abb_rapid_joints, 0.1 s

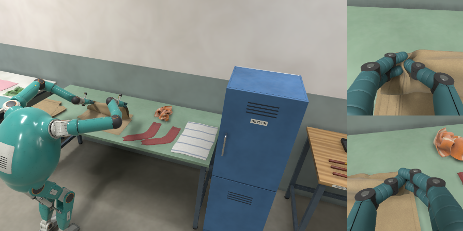R joints 89 73 -60 101 -138 54 -28, 714 -261 989, 85 5 -53, 5 -100 -1, 0, tips 0 -7 144, 12 -3 145, -12 3 147. L joints 121 45 -116 87 -149 52 23, 746 133 897, 87 6 -49, 7 -100 0, 0, tips 0 6 144, 12 -4 147, -12 -10 142. Torso joints 410. Base. Camera -878 -1402 2030, 79 34 -51, 42 -91 5
T_ROB_R: MoveAbsJ [89.3,73.1,-59.8,100.9,-138.1,54.0,-28.0], vmax, fine, tool0;
T_ROB_R: g_MoveTo 0.0;
T_ROB_R: Set_thumb [0.0,-7.1,143.9];
T_ROB_R: Set_index [11.5,-2.6,145.3];
T_ROB_R: Set_middle [-11.5,3.4,146.6];
T_ROB_L: MoveAbsJ [121.3,45.2,-116.4,87.0,-149.2,51.5,23.4], vmax, fine, tool0;
T_ROB_L: g_MoveTo 0.0;
T_ROB_L: Set_thumb [0.0,5.9,144.0];
T_ROB_L: Set_index [11.5,-4.3,147.4];
T_ROB_L: Set_middle [-11.5,-10.1,142.4];
Set_torso [409.5];
Set_base [0.0,0.0,0.0];

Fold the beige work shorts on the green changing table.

T_ROB_R: MoveAbsJ [87.4,75.1,-61.1,105.0,-141.0,54.3,-23.9], vmax, fine, tool0;
T_ROB_R: Set_thumb [0.0,2.7,139.6];
T_ROB_R: Set_index [11.5,-10.8,141.1];
T_ROB_R: Set_middle [-11.5,-6.6,141.3];
T_ROB_L: MoveAbsJ [120.5,45.4,-116.5,89.1,-151.5,53.1,25.0], vmax, fine, tool0;
T_ROB_L: Set_thumb [0.0,-19.2,126.8];
T_ROB_L: Set_index [11.5,23.0,132.1];
T_ROB_L: Set_middle [-11.5,-0.9,137.8];
Set_base [0.1,-0.1,0.0];
